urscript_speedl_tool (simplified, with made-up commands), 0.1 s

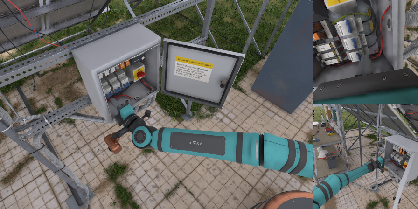R -189 630 509, -65 0 76, -2 100 -2, 0. Camera 1593, -1 79 62, 100 1 0

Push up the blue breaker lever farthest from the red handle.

speedl(in_tool([-0.003, -0.025, 0.019, 0.00, 0.00, 0.00]), a=5)
rq_move(255)
